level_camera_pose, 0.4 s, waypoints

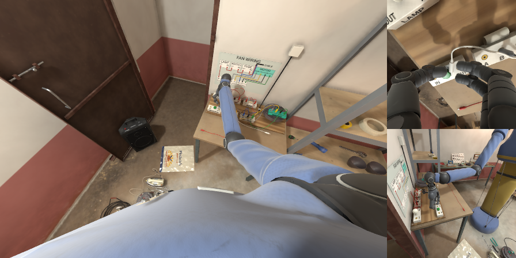R 229 878 814, -5 100 -6, 65 -1 -76, 17, tips 0 -21 159, 15 19 160, -15 19 160. Base. Camera 1734, 0 85 53, 100 0 0
R557720454495600494565499424017t500500500i500500500m500500500 B500500500

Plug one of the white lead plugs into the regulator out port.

R557726453495600494565499424017
